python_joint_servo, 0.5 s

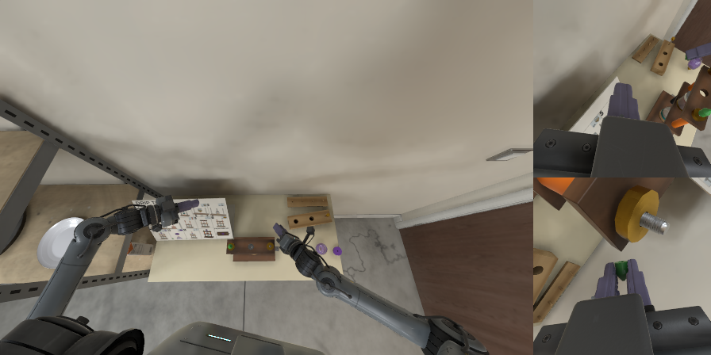R joints 13 41 -79 109 15 -30 -87, 342 -17 241, 55 55 -63, 5 73 68, 16. L joints -37 39 26 116 -56 8 26, 350 318 371, 56 -66 -50, -77 -64 0, 0. Torso joints 688. Base. Head 11 66. Camera 218 11 1038, 40 8 -91, 19 -98 0
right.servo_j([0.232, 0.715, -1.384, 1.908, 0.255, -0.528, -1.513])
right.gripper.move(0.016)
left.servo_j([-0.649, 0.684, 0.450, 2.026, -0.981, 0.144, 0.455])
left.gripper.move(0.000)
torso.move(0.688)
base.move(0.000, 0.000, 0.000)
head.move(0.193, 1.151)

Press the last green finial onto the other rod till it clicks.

right.servo_j([0.223, 0.761, -1.493, 2.001, 0.449, -0.462, -1.964])
right.gripper.move(0.000)
head.move(0.191, 1.150)
